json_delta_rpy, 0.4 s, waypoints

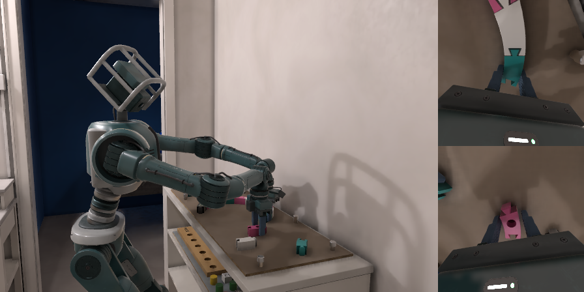R 519 -133 28, 0 0 -100, 22 -97 0, 44. L 580 -5 27, 0 0 -100, 70 -71 0, 32. Base. Camera 192 -1317 512, 15 98 -14, 99 -15 0

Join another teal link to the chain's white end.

{"right": {"position": {"x": 0.1, "y": 0.0, "z": 0.5}, "rotation": {"roll": 0.0, "pitch": -0.1, "yaw": 0.3}, "grip": 0.20}, "left": {"position": {"x": 0.1, "y": 0.0, "z": 0.4}, "rotation": {"roll": 0.0, "pitch": 0.0, "yaw": -0.5}, "grip": 0.40}}
